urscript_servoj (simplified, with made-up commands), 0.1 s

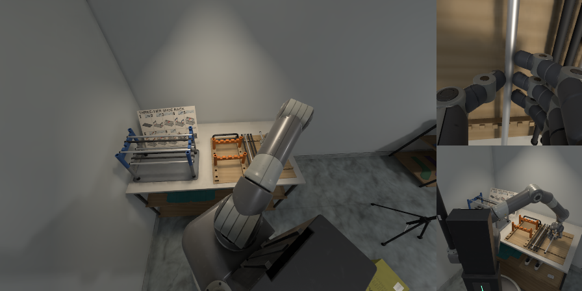R joints 71 62 8 74 -17 56 -140, 348 -576 61, 6 10 -99, 50 86 11, 7, tips 0 -17 175, 30 14 177, 0 14 178, -30 14 178. Torso joints 775. Base. Head -35 50. Camera 3 113 920, 52 -36 -77, -57 -82 0
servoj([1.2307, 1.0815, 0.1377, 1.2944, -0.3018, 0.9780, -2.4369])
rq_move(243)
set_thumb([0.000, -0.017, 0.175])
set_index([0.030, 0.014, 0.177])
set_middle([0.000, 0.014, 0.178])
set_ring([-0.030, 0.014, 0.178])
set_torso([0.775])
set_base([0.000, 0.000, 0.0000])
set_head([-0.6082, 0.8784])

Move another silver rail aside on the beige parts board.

servoj([1.2091, 1.0979, 0.1129, 1.2950, -0.3116, 0.9291, -2.3976])
rq_move(255)
set_thumb([0.000, -0.006, 0.170])
set_index([0.030, 0.008, 0.175])
set_middle([0.000, 0.006, 0.175])
set_ring([-0.030, 0.007, 0.175])
set_base([0.000, 0.000, 0.0004])
